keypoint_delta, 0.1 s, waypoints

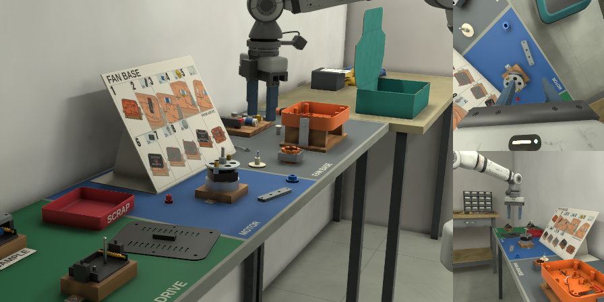R 81 305 1438, 0 100 0, 54 0 -84, 56. Camera 498, 1 26 97, 100 -2 0

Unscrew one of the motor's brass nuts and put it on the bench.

R441552543519500471482500532
